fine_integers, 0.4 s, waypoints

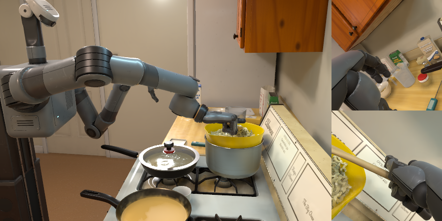R 755 -129 1127, 44 -15 -89, 89 -6 45, 0, tips 57 100 78, 25 45 57, 6 44 53, -14 42 48. L 492 263 1204, 41 24 -88, -75 -46 -48, 65, tips 17 -6 124, 27 -87 124, 6 -88 125, -13 -40 67. Base. Camera 568 -1065 1507, -5 96 -28, 100 4 -3
75520,-12899,112702,20044,18110,3184,0,5681,9956,7768,2525,4539,5727,560,4362,5304,-1364,4172,4770,49236,26314,120410,-23480,13098,-3485,6487,1686,-606,12394,2724,-8708,12449,560,-8777,12484,-1309,-4017,6683,0,0,0

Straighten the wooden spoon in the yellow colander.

76916,-13002,111664,19561,18848,3901,0,5650,9967,7765,2531,4767,5726,560,4574,5278,-1365,4305,4659,49234,26350,120392,-23416,13157,-3483,6478,1697,-617,12396,2758,-8683,12530,560,-8727,12513,-1331,-3970,6727,-87,1,-1
